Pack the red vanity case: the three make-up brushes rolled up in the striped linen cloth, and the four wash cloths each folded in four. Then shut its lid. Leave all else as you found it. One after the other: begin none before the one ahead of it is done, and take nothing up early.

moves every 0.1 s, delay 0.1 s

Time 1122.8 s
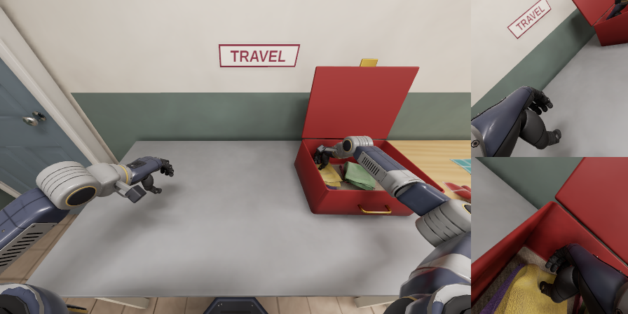C542 R606640384500600500500500600029t516525624i521570625m504569625r488569622l472569609e616583280 L445604330508597524467525409046t515484624i521422626m504422625r487422622l472420609e379585241 E500542

Rr500499500
Rt499500500m500499500
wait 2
Rt499501501
hold
Rt499502500
Rt500501500
hold
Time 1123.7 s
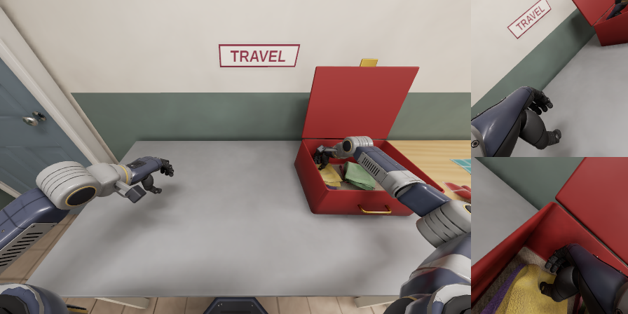C542 R606640384500600500500500600026t515526625i521568625m504567625r488568622l472569609e616583280 L445604330508597524467525409046t515484624i521422626m504422625r487422622l472420609e379585241 E500542

hold
hold
R500500499
R501500499
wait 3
R500494499
R499488499
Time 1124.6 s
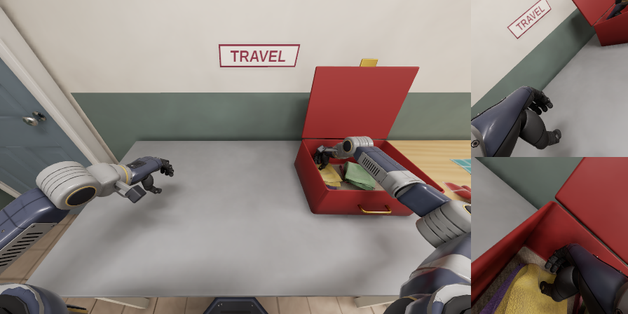C542 R606639384500600500500500600026t515526625i521568625m504567625r488568622l472569609e616583280 L445604330508597524467525409046t515484624i521422626m504422625r487422622l472420609e379585241 E500542

R499482499
R499479499
R500477499e502486501
R500477498
R500477497501500500500
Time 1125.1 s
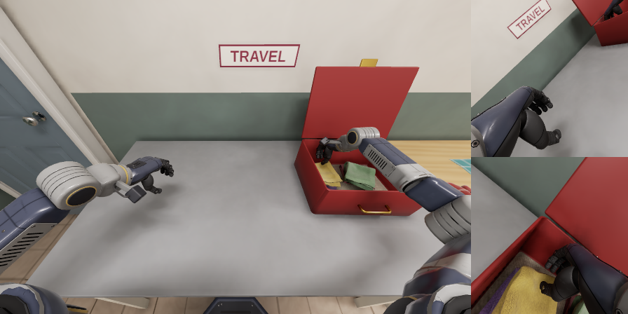C542 R606628384500600500500500600026t515526625i521568625m504567625r488568622l472569609e618577280 L445605330508597524467525409046t515484624i521422626m504422625r487422622l472420609e379586241 E500542

R500477496
R500476495501500500500
R499477495
R500478494501500500500
R500478493502500500500e505488494
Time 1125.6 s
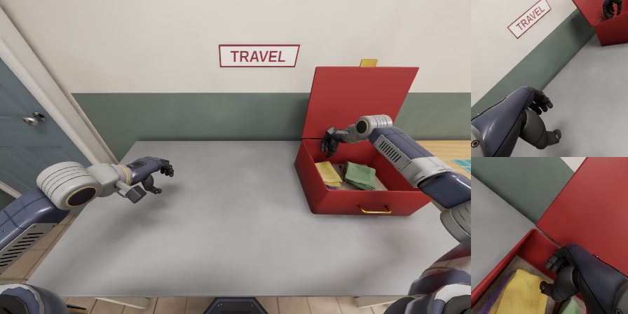C542 R606616382500600502500498600026t515526625i521568625m504567625r488568622l472569609e620572278 L445605330508597524467525409046t515484624i521422626m504422625r487422622l472420609e379586241 E500542

R500478492502500500500
R501479492503500500500
R501479492503500501500
R503480490503500501500
R503480489504500500500
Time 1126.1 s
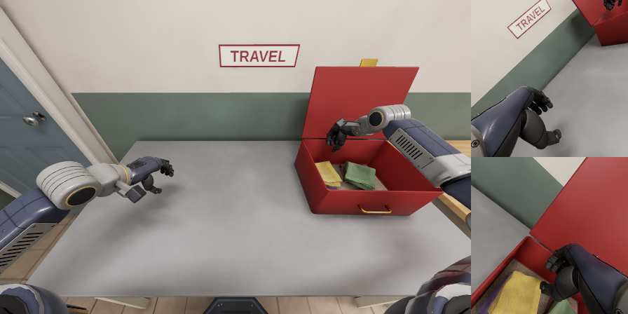C542 R607604378500600508501492600026t515526625i521568625m504567625r488568622l472569609e623568272 L445604330508597524467525409046t515484624i521422626m504422625r487422622l472420609e379585241 E500542

R504480488504500500500
R505480488503500500500e506492487
R505481487503500500500
R505481486503500500500
R506482486503500500500
